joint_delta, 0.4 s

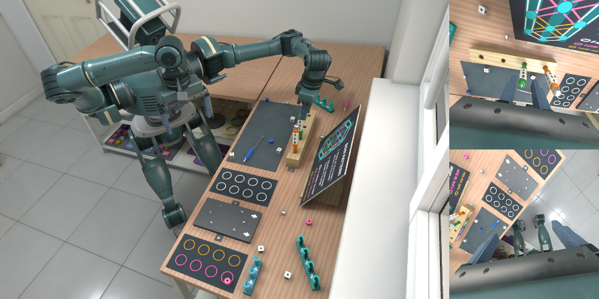R joints 134 13 -102 79 -48 97 -116, 416 -17 1100, 0 0 -100, 0 -100 0, 110. L joints 93 70 -77 95 99 -109 62, 420 391 934, -11 -7 -99, 57 -82 0, 30. Torso joints 273. Base. Camera 1105 -186 1638, -68 25 -69, 46 88 -13

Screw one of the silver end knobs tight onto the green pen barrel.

L449536489455422562188500 B500500500
